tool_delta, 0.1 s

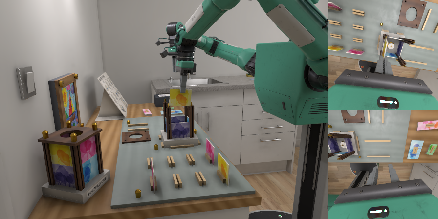R 60 114 1301, 1 100 -1, -30 1 95, 31. L 71 170 983, -9 100 -1, -13 0 99, 2. Base. Camera 1225, -1 25 97, 100 3 0

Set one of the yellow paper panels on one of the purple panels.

R500500500 L497500505500500500501 B500500500
